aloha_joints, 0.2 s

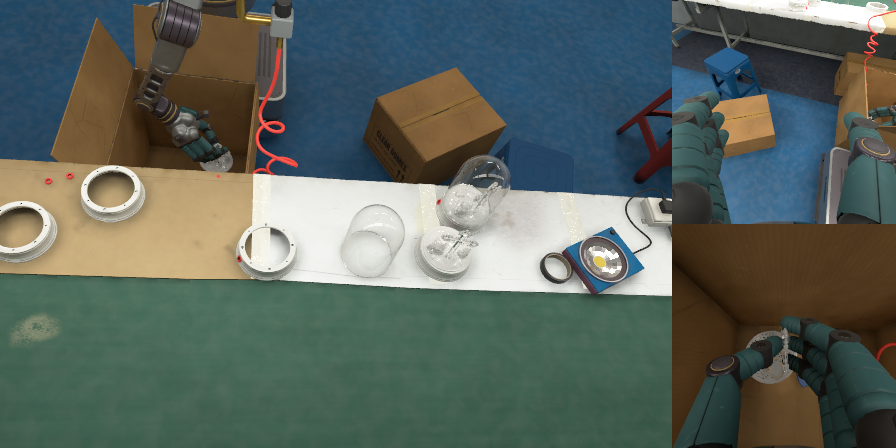R joints 97 91 -18 85 101 62 -110, 44 -551 285, 65 -3 -76, -2 -100 2, 2, tips 0 -16 231, 37 7 233, 0 15 235, -37 9 233. L joints 3 40 -9 123 81 45 -69, 614 -24 894, 22 -83 -52, -96 -28 3, 202, tips 0 120 232, 37 -117 234, 0 -117 234, -37 -117 234. Torso joints 25. Camera 172 -1896 2091, 16 49 -86, 99 -4 16
[0.053, 0.690, -0.155, 2.140, 1.416, 0.791, -1.199, 1.00, 0.000, 0.120, 0.232, 0.037, -0.117, 0.234, 0.000, -0.117, 0.234, -0.037, -0.117, 0.234, 1.686, 1.582, -0.319, 1.480, 1.768, 1.083, -1.914, 0.01, 0.000, -0.016, 0.231, 0.037, 0.007, 0.233, 0.000, 0.015, 0.235, -0.037, 0.009, 0.233, 0.025]

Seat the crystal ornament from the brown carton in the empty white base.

[0.053, 0.690, -0.155, 2.141, 1.416, 0.790, -1.199, 1.00, 0.000, 0.120, 0.232, 0.037, -0.117, 0.234, 0.000, -0.117, 0.234, -0.037, -0.117, 0.234, 1.665, 1.470, -0.342, 1.599, 1.736, 1.101, -1.908, 0.00, 0.000, 0.004, 0.221, 0.037, 0.002, 0.230, 0.000, -0.002, 0.229, -0.037, 0.002, 0.230, 0.025]
